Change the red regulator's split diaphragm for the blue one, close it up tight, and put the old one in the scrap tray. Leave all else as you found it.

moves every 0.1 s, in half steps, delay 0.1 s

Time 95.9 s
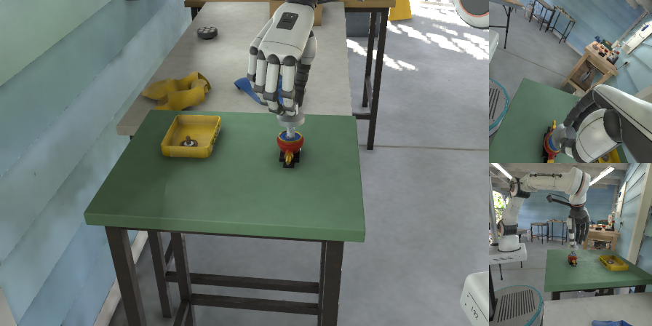C533 R520616489500600499448500415023t521543676i530587678m505588678r482581672l461585655e588549434

R502532497502500501500
R502526497
R503522500
R501518498
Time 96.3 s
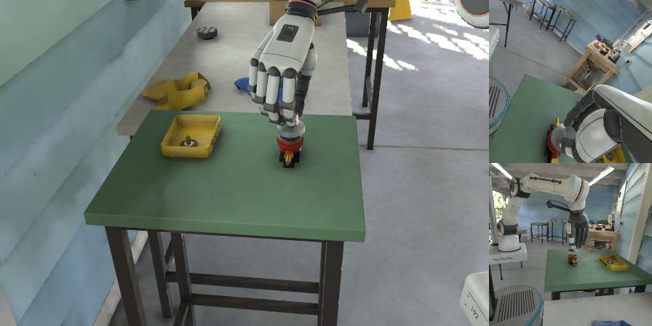C533 R520623489500600500448500415023t521543676i530587678m505588678r482581672l461585655e588548433

R501514498
R502510497
R501506498
hold
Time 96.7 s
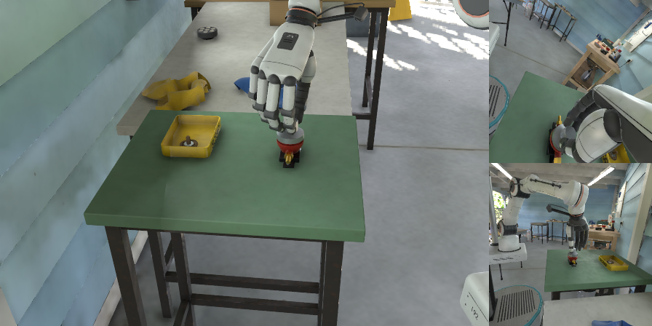C533 R520627489500600500448500415023t521543676i530587678m505588678r482581672l461585655e587549434

hold
R502502497500536500500t500512497i500494499m501496499
R501502496501572498500t501515496i500492498m501495498
R501500496501586498500
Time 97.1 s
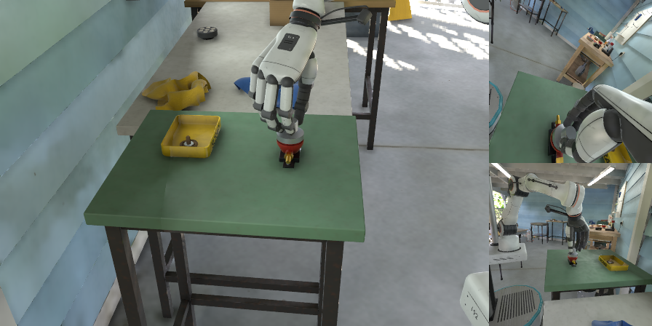C533 R520627489501600500434500425023t520544676i530586678m506589678r482581672l461585655e589547432

R498500496502590501500m500494498
R498500496503590502500
R500500497503588502500
R500500497504582501500
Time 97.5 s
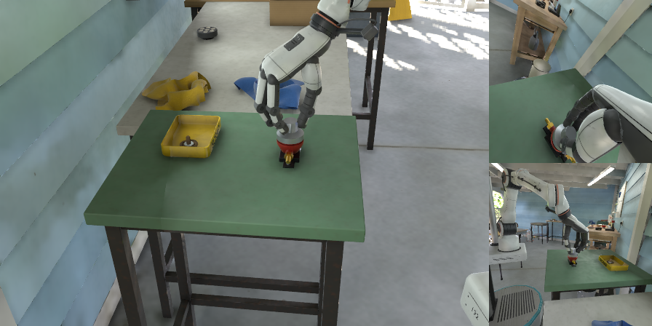C533 R519627488501600499402501482022t520544676i530586678m506588678r482581672l461585655e599535418

R500500497504574501500
R500500497504566501500
R500500497503558500500
R500500497503552500500
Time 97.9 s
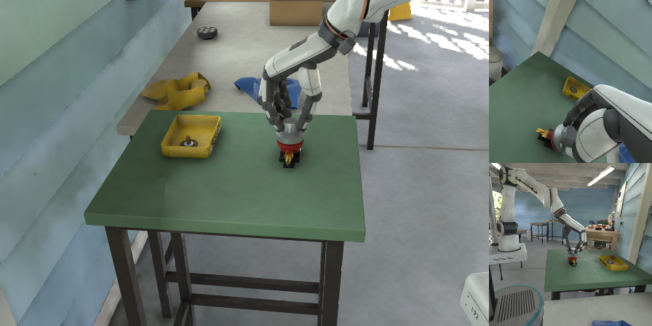C533 R519627488500600499406501535022t520544676i531586678m506589678r482581672l461585655e606529404

R500502497503546500500
R501502498503542500500t504515496i499493498
R501500498501542498500
R500500497501540498500
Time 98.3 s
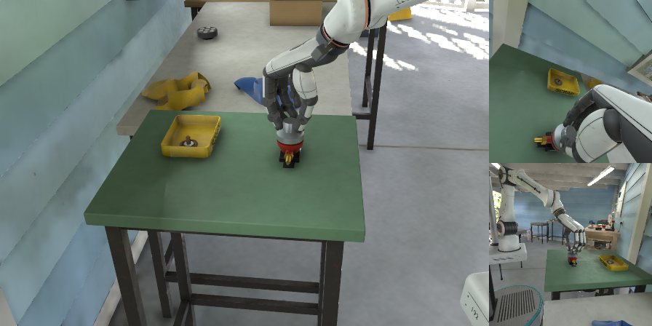C533 R518627489500600499424500564022t521544676i530586678m506589678r482581672l461585655e608527397

R498502499501540498500
R498500499501540498500
R498500499501542498500
R500502500501544498500
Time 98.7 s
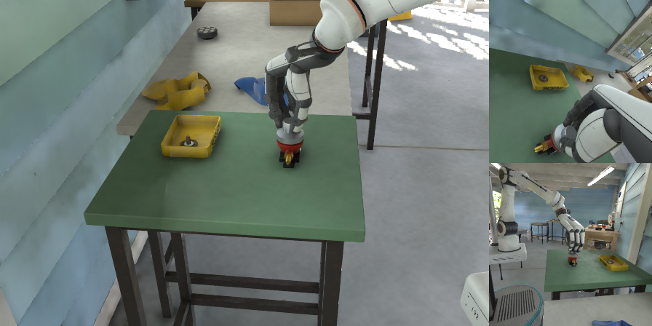C533 R518627489499600499447500585022t522544676i530586678m506589678r482581672l461585655e608527395

R500502500500550497500
R500502500500560497500
R500502500502568497500
R499500502502578497500
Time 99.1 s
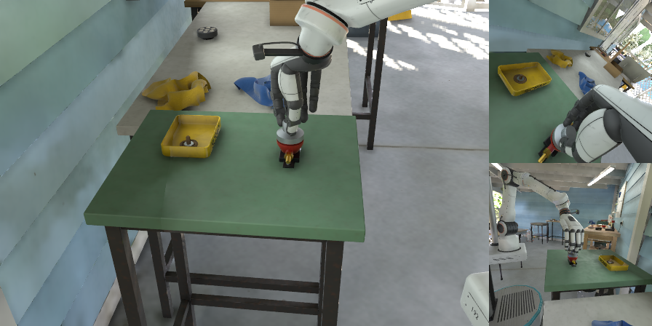C533 R518627489499600499485501599022t522544676i530587678m506589678r482581672l461585655e605527396

R500500503500586497500
R500500503500592497500
R500500503500594497500
R502500501500592497500
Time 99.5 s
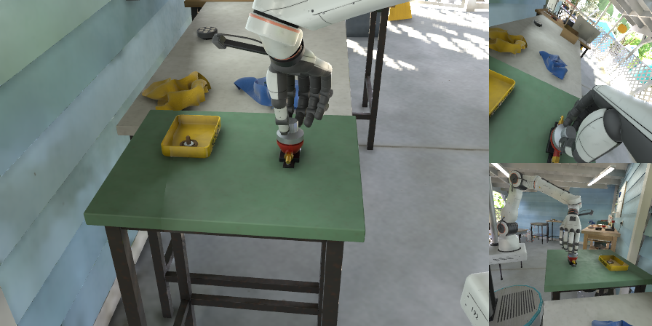C533 R518627490499600500548501588022t522544676i530587678m506588678r482581672l461585655e592532402

R503500502500590497500t501513497i499493498
R503502502500588497500t500506499i500497499m500497499
R503502502498586499500t501500500i500501500m500501500
R503502500498560499500t501499500r500501500l500501500
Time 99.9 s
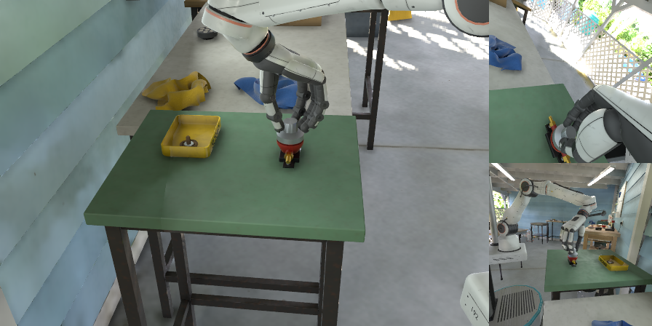C533 R519627491499600501592500539023t521543677i530587678m505589678r482581672l461585655e575543413

R501502498498526499500t501498500i500502500m500502500r500502500l500502500
Rt500498500i500503500m500502500r500503500l500503500
Rt500496500i500504500m500503500r500505500l500505500
Rt500493500i500510500m500508500r500512500l501511500
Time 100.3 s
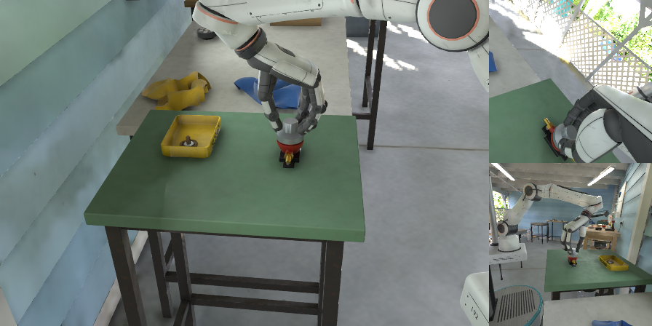C533 R519628491500600500598500520028t522541677i530589678m505592679r482584672l461587655e570550419

R501496498500484500500t500497500i500505500m500503499l500511500
R501496498500450500500t500494500i500508500m500506499r500513500l500512500
R501496496499424502500t500490500i500510500m500509500r500514500l499514500
R500496493499412502500t500485500i500515500m500515500r500515500l500516500
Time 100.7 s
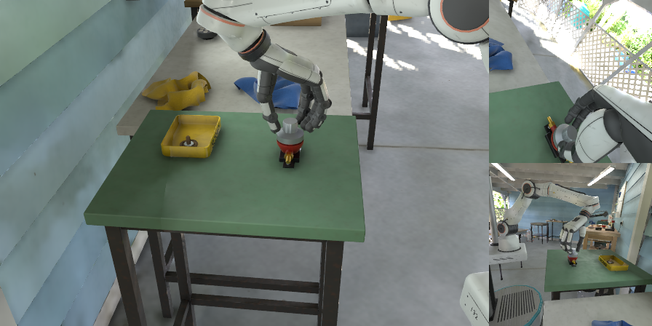C533 R518628491500600500590500544042t522535677i530598678m505598678r482598672l461601655e572546416

R500496493502410501500t500487500i500512500m500513500r500513500l500513500
R500496493502408501500
R500496493500408503500
R502496494500408503500
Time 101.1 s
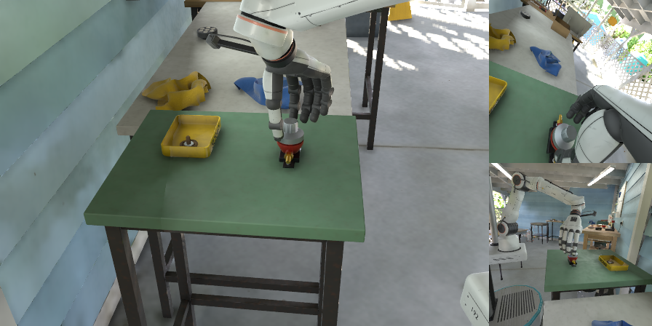C533 R518628490501600499542500591071t522520677i530612678m505613678r482613672l461616656e587534404

R503496495500414503500
R503498495500420503500
R503498495499428504500
R505496496499438504500
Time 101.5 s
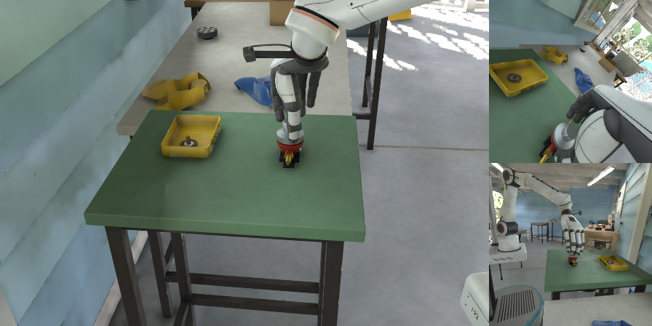C533 R518628489501600499480501598072t522520677i530612678m505613678r482614672l461616656e602528397

R504496498500450503500
R503498500500456503500
R503498500500458503500
R504496501500460503500
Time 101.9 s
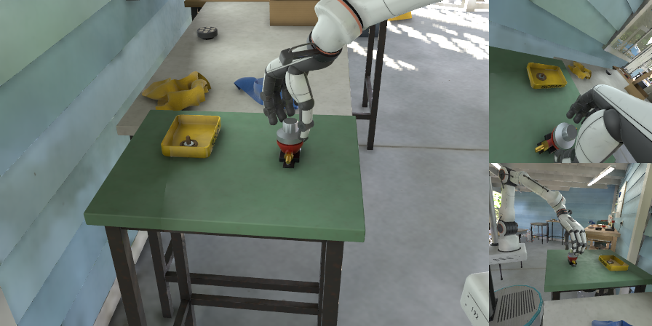C533 R518628489501600500444501583072t522520677i530612678m505613678r482614672l461616656e608527395

R503498500499462502500
R503500500499462502500
R503506500499460502500
R503508500499458502500
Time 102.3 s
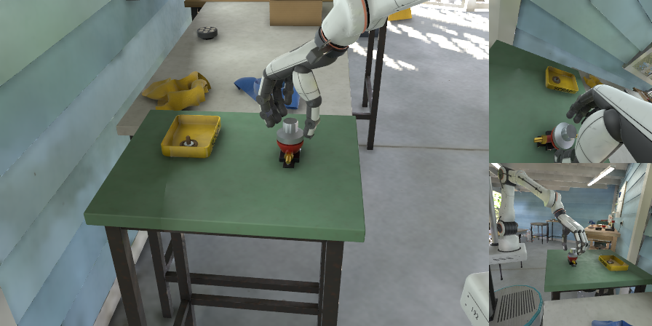C533 R519628489501600500422501562072t522520677i530612678m505613678r482614672l461616656e608527397

R503508500498454503500
R503508500498452503500t500503500i500499500m500499500r500499500l500501500
R502508501499446502500t500504500r500497500l500497500
R500510500497440500500t500508500i499497500
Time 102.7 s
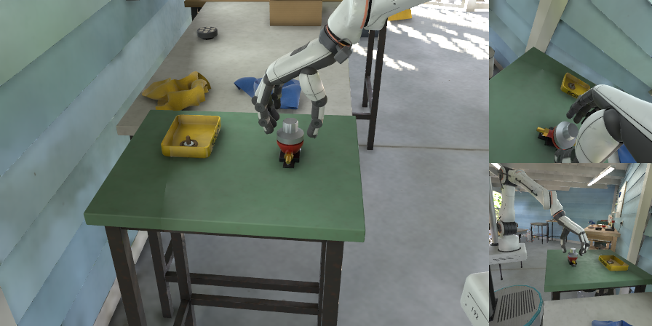C533 R519630489501600501405500531070t522521677i530612678m505613678r482613672l461617656e606528403

R502510501497434500500t499501500m500497500l500499500
R503510500497424500500t500504500i500497500m500498500l500499500
R503510500497416500500t500501500i500497500m500498500r500498500
R502508501497412500500t500504500i500494500m500495500r500495500l500497500
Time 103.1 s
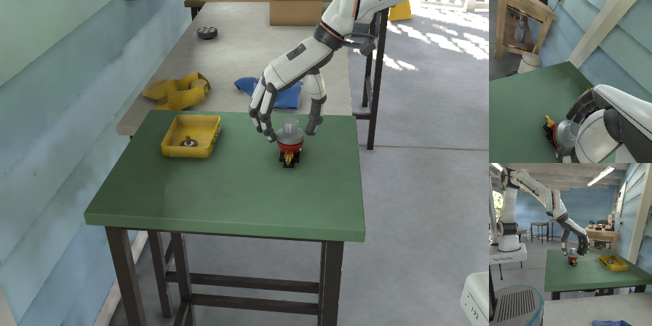C533 R519632489500600502403501478063t522526677i530609678m505611678r482611672l461614656e601533415

R502502501496412499500t500504500l500497500
R500500500496414499500i500494500m500495500r500495500
R500500500497422498500t500499500i500499500m500495500r500495500l500497500
R501500498497450498500m500495500r500495500l500497500
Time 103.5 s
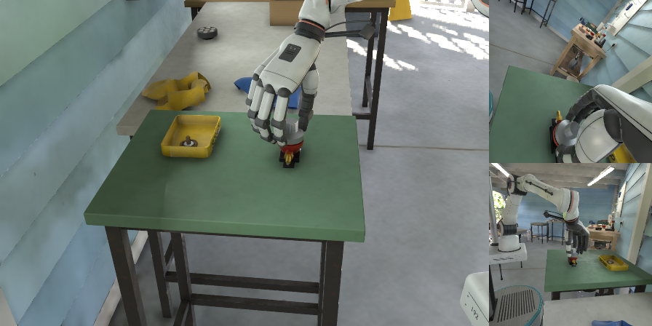C533 R519633489499600502436500423054t522529677i530604678m505605678r482605672l461611655e591545430

Rm500495500r500495500l500497500
Rm500495500r500495500l500497500
Rt500504500i500497500m500499500l500494500
R501500498500506497500t500510499i500494499m500499499l500492500
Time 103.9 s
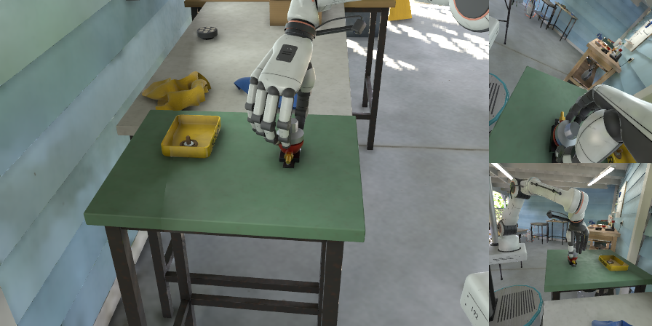C533 R519633489499600500448500415054t522527677i530604678m505601678r482598672l461607655e587550435

R501500498501536498500t501515497i500492498m501497498
R502498497500568500500t501515497i500492498m501496498
R502498497502584501500t501515497i500491498m500494499r500498500l500498500
R502496497502590501500
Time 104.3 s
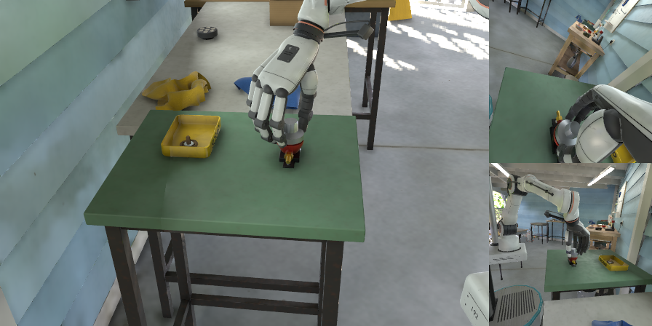C533 R519633489501600500423501437051t521530676i530603678m506602677r482597672l461600655e591545431

R502496497502592501500t502514498
R502498497503592502500i499491499
R502498497504582501500
R502498497504572501500
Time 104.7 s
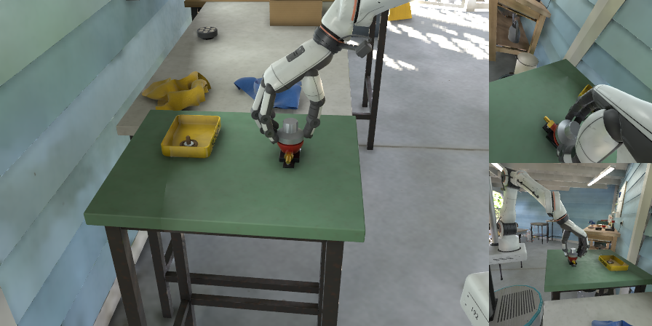C533 R519633489501600499400501499050t521530676i530603678m505601678r482595672l461599655e601533415

R501498496504566501500
R501498496503556500500
R501498496503550500500
R502498497503544500500
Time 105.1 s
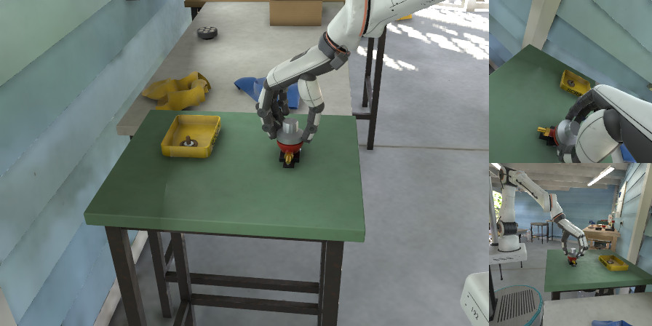C533 R519633489500600499410500544050t521530677i530603678m505601678r482595672l461599655e606529404

R501498496501540498500
R501498496501538498500
R501498496501536498500
R501498496501536498500
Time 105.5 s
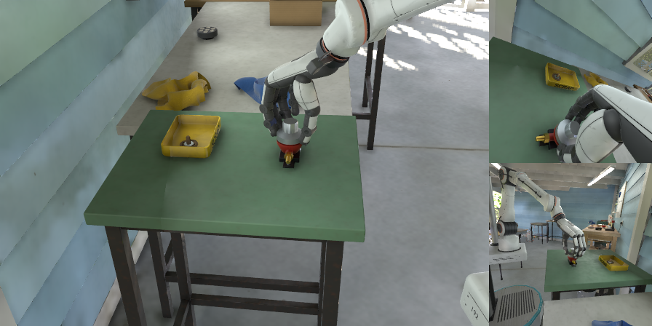C533 R519633489499600499428500570050t521531677i530603678m505601678r482595672l461599655e607527399

R501500496502536497500
R501500496502536497500
R501498496500540497500
R500500497500544497500t503514497i500489498
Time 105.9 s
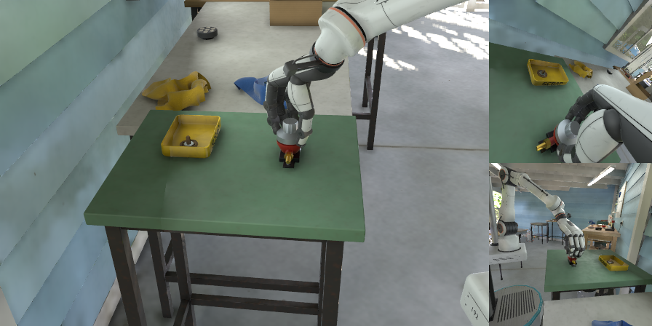C533 R519633489500600500450500587050t521531677i530603678m505602678r482595672l461599655e607527396

R500500497501552498500
R500498497501562498500
R500498497501572498500
R498498499500582497500
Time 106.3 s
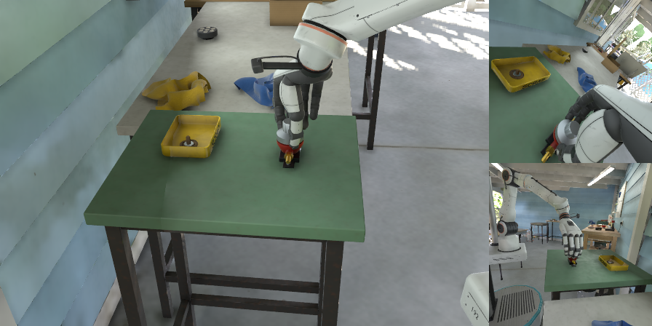C533 R519633489499600500490500600050t522531676i530603678m505601678r482595672l461599655e603528397

R498498499500588497500
R498498499500590497500
R498498499500592497500
R500498500500592497500
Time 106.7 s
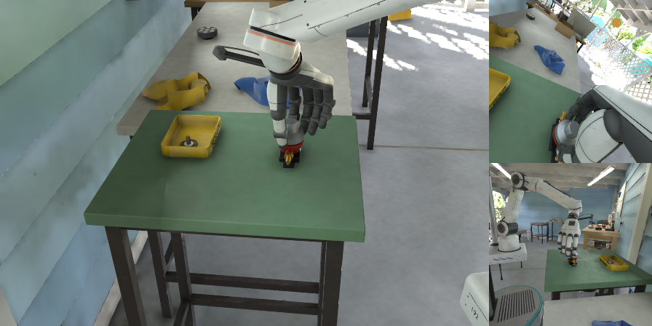C533 R519633489499600500554501584050t522530676i530603678m505601678r482595672l461599655e589533404

R500498500500590497500t501510499i499493499m501496499
R500498500500586497500t500503500i500498500m500499500
R500498500498578499500t500499500i500501500m500501500r500501500l500501500
R500500500498548499500i500501500m500501500r500502500l500502500
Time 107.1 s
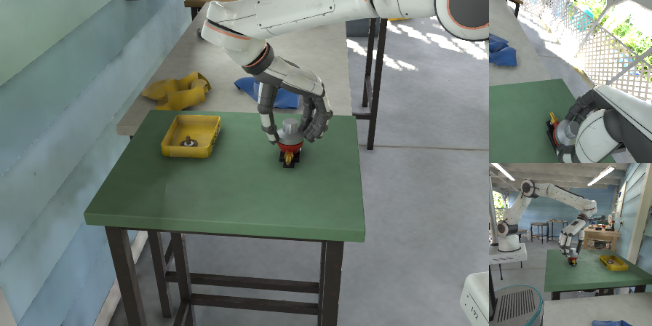C533 R519633490500600501594500533052t522529677i530603679m505602679r482595672l461599655e573545414

Rt501498500i500502500m500502500r500503500l500503500
R500498497t501498500i500503500m500502500r500503500l500503500
Rt500494500i500506500m500507500r500508500l500508500
Rt499492500i500508500m500510499r500515500l500514500
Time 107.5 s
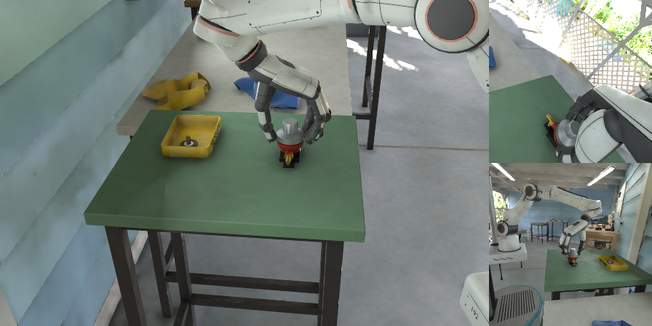C533 R519633490500600500598500520057t523527677i530606679m505605679r482599672l461602656e569550419

R502498497499474502500m500508499l500513500
R504498498499440502500r500508500
R502494497500418500500r500503500
R502494497502410501500
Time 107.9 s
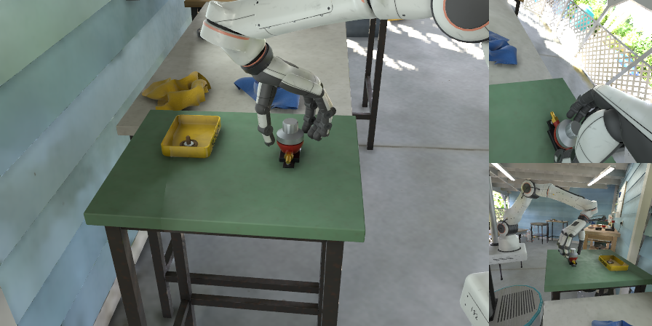C533 R519634490500600499588500547072t521520677i530613679m505614678r482613673l461616656e573546415

R501496496500408503500
R503496495500410503500
R502496497502408501500
R502496497500408503500
